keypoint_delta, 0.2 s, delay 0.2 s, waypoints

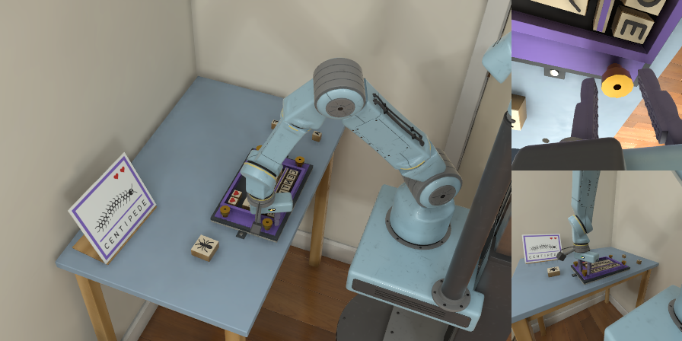R 12 1281 1060, -1 100 0, 100 1 9, 36. Base. Camera 1331, 0 72 70, 100 0 0

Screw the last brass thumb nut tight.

R508500487524501461476499543 B500500500
